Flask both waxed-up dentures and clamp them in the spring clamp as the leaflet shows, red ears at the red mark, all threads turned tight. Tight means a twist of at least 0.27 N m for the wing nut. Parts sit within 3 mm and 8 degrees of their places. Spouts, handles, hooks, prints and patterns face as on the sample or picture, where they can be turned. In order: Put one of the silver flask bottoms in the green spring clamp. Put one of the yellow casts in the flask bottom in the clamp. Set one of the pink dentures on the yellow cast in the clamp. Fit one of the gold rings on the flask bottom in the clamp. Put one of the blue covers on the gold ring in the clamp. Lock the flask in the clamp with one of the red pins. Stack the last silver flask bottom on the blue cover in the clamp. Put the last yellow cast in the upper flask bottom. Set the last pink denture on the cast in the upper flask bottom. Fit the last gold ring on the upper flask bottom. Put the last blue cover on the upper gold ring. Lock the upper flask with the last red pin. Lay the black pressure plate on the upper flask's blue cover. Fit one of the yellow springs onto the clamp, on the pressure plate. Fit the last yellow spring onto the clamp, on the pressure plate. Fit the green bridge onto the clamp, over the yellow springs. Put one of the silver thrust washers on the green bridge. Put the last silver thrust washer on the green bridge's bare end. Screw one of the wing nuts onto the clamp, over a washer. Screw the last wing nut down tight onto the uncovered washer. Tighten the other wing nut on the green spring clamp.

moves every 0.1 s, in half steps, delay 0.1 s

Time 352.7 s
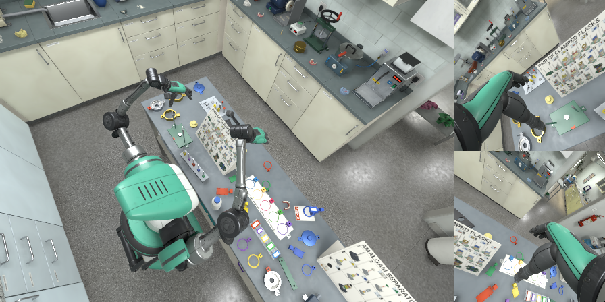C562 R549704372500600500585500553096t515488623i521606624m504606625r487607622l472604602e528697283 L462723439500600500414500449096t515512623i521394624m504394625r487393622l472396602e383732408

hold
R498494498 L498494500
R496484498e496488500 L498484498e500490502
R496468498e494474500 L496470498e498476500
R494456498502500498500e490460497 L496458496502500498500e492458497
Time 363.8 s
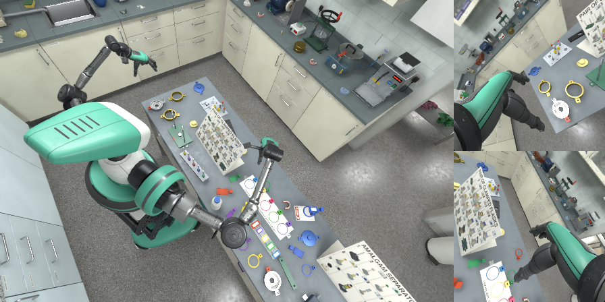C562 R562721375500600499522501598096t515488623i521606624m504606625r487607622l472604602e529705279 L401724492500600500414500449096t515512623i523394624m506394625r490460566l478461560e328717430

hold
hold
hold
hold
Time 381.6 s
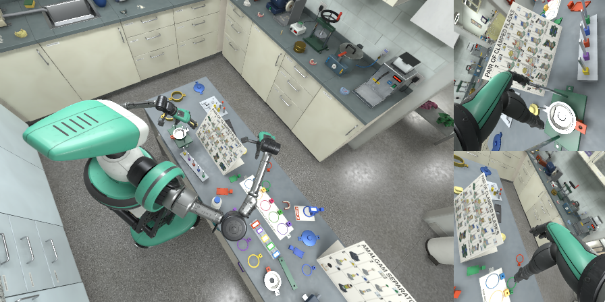C562 R563722376500600499521501598096t515488623i521606624m504606625r487607622l472604602e529705281 L465768432504598517401501516096t515509624i524398626m507397625r490459565l478461559e359742433

Lt500502499i494497498m499552474
Lt500503499i493497498m500549458
Li497498499m498527459
Lm500509475
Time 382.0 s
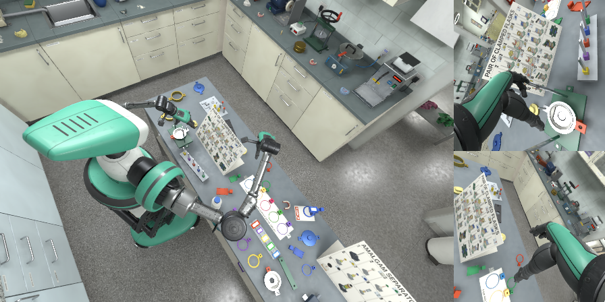C562 R563722376500600499521501598096t515488623i521606624m504606625r487607622l472604602e529705281 L465768432504598517401501516074t515511623i520396624m505448600r490459566l478461559e359742433

Li498500500m501502491
Li498500500m501501496
hold
hold
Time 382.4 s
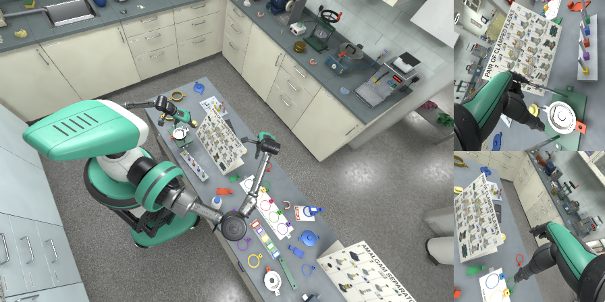C562 R563722376500600499521501598096t515488623i521606624m504606625r487607622l472604602e529705281 L465768432504598517401501516072t515512623i515394624m506456575r490459566l478461559e359742433

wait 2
L507492514504508498500t500491502i500510502
L514486535508518499500t500485501i500516501
L522484560512534497500t500485499i500516496
L527492580516548495500t500489495i500512490
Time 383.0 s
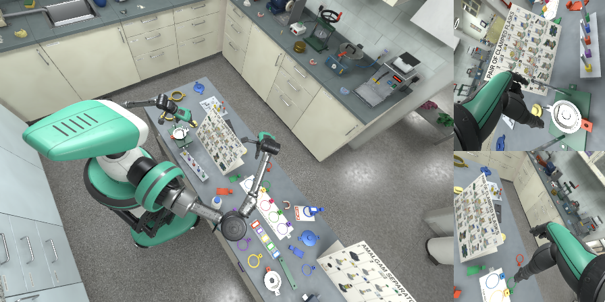C562 R562722376500600500521500598096t515488623i521606624m504606625r487607622l472604602e529705281 L467766436506598521403501525054t515501625i515408625m506457574r490459566l478461559e361740435

L530522592521556491500t500490489i501511483
L528556588521560487500t500489484i501511487
L520588565519560485500t501490487i501509493
L509600541517556485500t500493493i500503499
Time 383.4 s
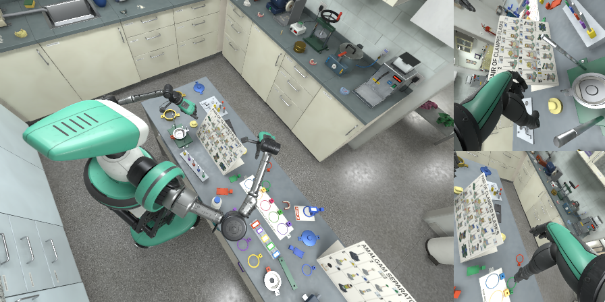C562 R563722376500600499521501598096t515488623i521606624m504606625r487607622l472604602e529705281 L474773454523593528420501560031t516486611i516424608m506457574r490459566l478461559e366740437

L503594518513540489500t500497498i500502500
L500576506508526493500
L498552500t500497499i500504499m500500499r500500499l501500499
L498534498502504498500t500498500i500501500m501500500r500501501l501500500
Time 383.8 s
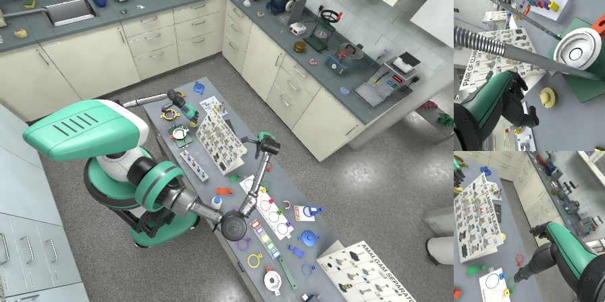C562 R563722376500600499521501598096t515488623i521606624m504606625r487607622l472604602e529705281 L475789458536589527437501578025t516482607i516427608m506457574r490459566l478461559e369744434

L498516500t500498499i500503499m500500499r500501500
Lt501499500i500499500m500500501r500500501
hold
hold
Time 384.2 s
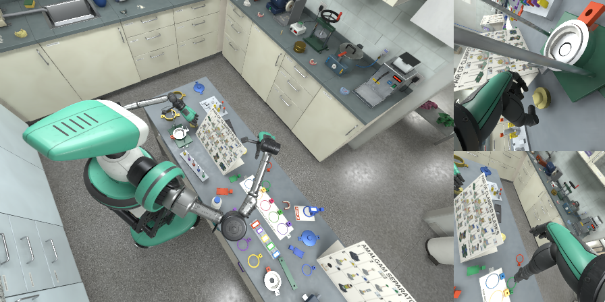C562 R563722376500600499521501598096t515488623i521606624m504606625r487607622l472604602e529705281 L475794458537589527439501579021t517479606i517428607m506457575r490460566l479461559e369745433

L502514500
L502528498500498500500
L500532498
L500524500
L500514500
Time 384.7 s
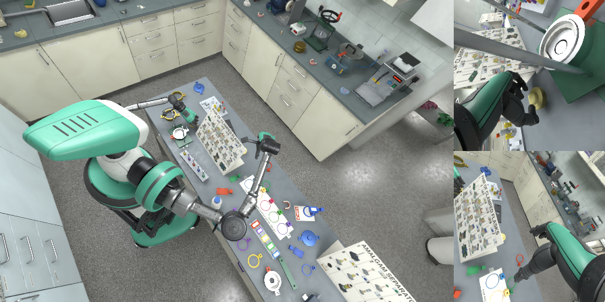C562 R563722376500600499521501598096t515488623i521606624m504606625r487607622l472604602e529705281 L475798458536589528438501579022t517479606i517428607m506457575r490460566l479461559e370746432

hold
hold
Lt500497500i500502500
Lt500495500i500505500
hold
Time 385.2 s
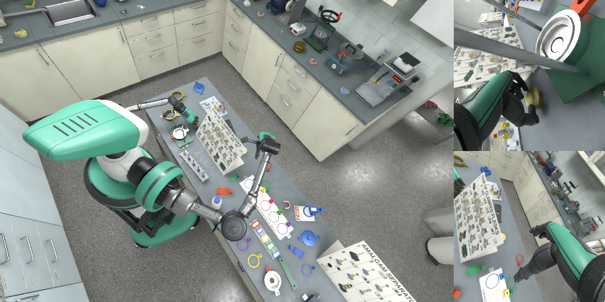C562 R563722376500600499521501598096t515488623i521606624m504606625r487607622l472604602e529705281 L475800458537589528438501579020t517477606i517429607m506457575r490460566l479461559e370747431

Li500505500
Lt500498500i500505500
hold
Lt501498500i501505500
